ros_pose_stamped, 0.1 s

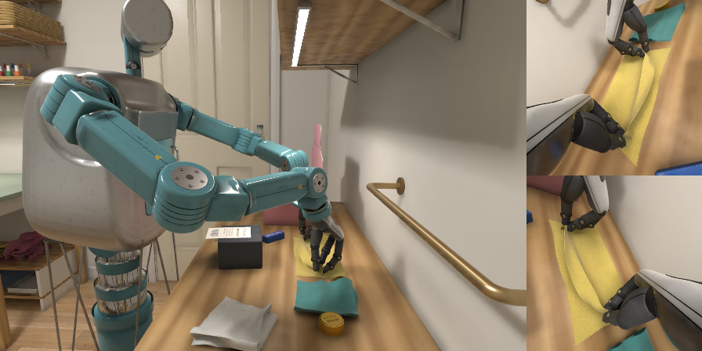R 575 -129 21, -21 -12 -97, 84 48 -24, 0, tips 15 37 125, 21 50 125, 4 53 125. L 556 71 21, -21 13 -97, -84 48 25, 0, tips 14 -37 126, 21 -50 125, 4 -50 125. Base. Camera 481 -845 378, -6 98 -19, 100 6 0
right_pose: {position: {x: 0.5748, y: -0.1291, z: 0.0211}, orientation: {x: -0.496, y: -0.860, z: 0.105, w: 0.060}}
right_gripper: {position: 0.0000}
right_thumb: {thumb_x: 0.0146, thumb_y: 0.0374, thumb_z: 0.1252}
right_index: {index_x: 0.0215, index_y: 0.0500, index_z: 0.1255}
right_middle: {middle_x: 0.0042, middle_y: 0.0532, middle_z: 0.1250}
left_pose: {position: {x: 0.5558, y: 0.0715, z: 0.0214}, orientation: {x: 0.497, y: -0.859, z: -0.108, w: 0.060}}
left_gripper: {position: 0.0000}
left_thumb: {thumb_x: 0.0142, thumb_y: -0.0373, thumb_z: 0.1256}
left_index: {index_x: 0.0214, index_y: -0.0497, index_z: 0.1253}
left_middle: {middle_x: 0.0038, middle_y: -0.0503, middle_z: 0.1253}
base: {forward: 0.0000, left: 0.0000, turn_left: 0.000}

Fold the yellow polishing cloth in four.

right_pose: {position: {x: 0.5730, y: -0.1312, z: 0.0221}, orientation: {x: -0.496, y: -0.860, z: 0.105, w: 0.060}}
right_gripper: {position: 0.0275}
right_thumb: {thumb_x: 0.0146, thumb_y: 0.0234, thumb_z: 0.1242}
right_index: {index_x: 0.0209, index_y: 0.0658, index_z: 0.1255}
right_middle: {middle_x: 0.0042, middle_y: 0.0702, middle_z: 0.1250}
left_pose: {position: {x: 0.5538, y: 0.0735, z: 0.0214}, orientation: {x: 0.496, y: -0.859, z: -0.108, w: 0.060}}
left_gripper: {position: 0.0274}
left_thumb: {thumb_x: 0.0153, thumb_y: -0.0233, thumb_z: 0.1246}
left_index: {index_x: 0.0211, index_y: -0.0660, index_z: 0.1261}
left_middle: {middle_x: 0.0038, middle_y: -0.0703, middle_z: 0.1263}
base: {forward: -0.0001, left: -0.0001, turn_left: 0.000}
